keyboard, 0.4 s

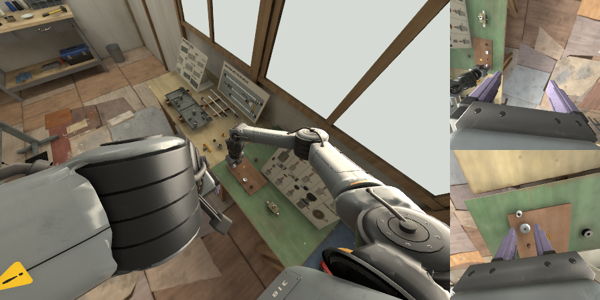R 53 830 387, 0 100 0, 80 0 60, 36. L -70 388 79, 0 100 0, -80 0 -60, 94. Base. Camera 878, 0 86 51, 100 0 0

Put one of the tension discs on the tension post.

R> f6 x7
